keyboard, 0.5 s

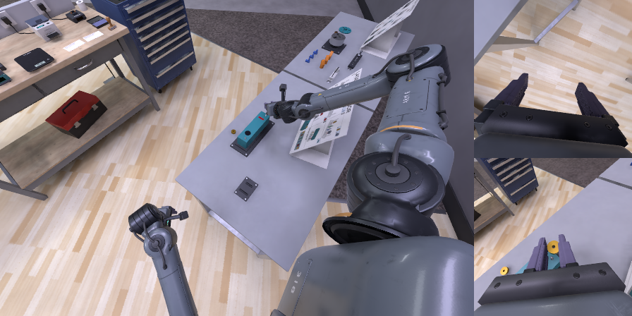R 161 670 657, -21 60 77, 96 0 27, 24. L -255 751 100, 3 100 3, 5 3 -100, 94. Base. Camera 812, 0 88 47, 100 0 0

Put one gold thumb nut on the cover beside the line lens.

R> a7 f20 s10 x24
